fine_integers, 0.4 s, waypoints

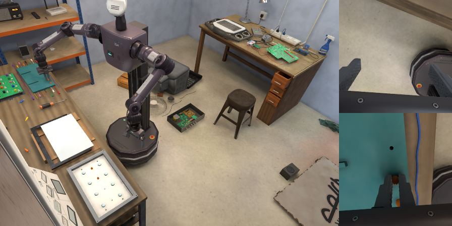R 341 -640 795, 0 0 -100, -97 25 0, 10. L 439 455 897, 0 0 -100, 0 -100 0, 110. Base. Camera 1135 1122 2069, -61 -38 -69, -59 81 7
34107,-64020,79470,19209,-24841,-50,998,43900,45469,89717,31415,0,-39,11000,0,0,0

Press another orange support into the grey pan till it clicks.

34025,-63471,83013,19209,-24851,-24,0,43886,45489,89717,31420,-2,-35,11000,2,-1,0
